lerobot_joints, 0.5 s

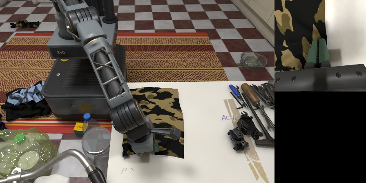R joints -27 82 33 23 57 -72, 631 355 420, 2 37 -93, 100 -4 0, 2. Torso joints 121. Camera 909 313 983, -69 -1 -73, 0 100 -1
{"j1.pos": -26.7, "j2.pos": 81.6, "j3.pos": 32.7, "j4.pos": 23.0, "j5.pos": 56.9, "j6.pos": -72.0, "grip.pos": 2, "t1.pos": 121.3}

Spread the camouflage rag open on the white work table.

{"j1.pos": -29.0, "j2.pos": 63.5, "j3.pos": 60.6, "j4.pos": 23.9, "j5.pos": 42.1, "j6.pos": -75.5, "grip.pos": 0, "t1.pos": 121.2}
